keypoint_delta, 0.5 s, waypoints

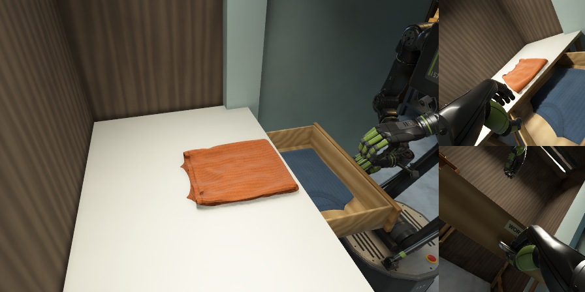R 530 783 864, -77 61 -19, -59 -79 -15, 0, tips 16 43 123, 21 51 124, 5 48 123, -12 52 121, -26 59 109. L 445 530 683, -31 95 4, 95 31 -10, 42, tips 15 -18 124, 21 -75 125, 4 -76 125, -13 -76 122, -28 -78 110. Base. Camera 800, -1 59 81, 100 1 0

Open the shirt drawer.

R510498502501500500501500501t506532483i498480489m500495497r501496498l501497499 L508499501505502499496500500t500500500i500500500m500500500r500499500l500500500 B500500500
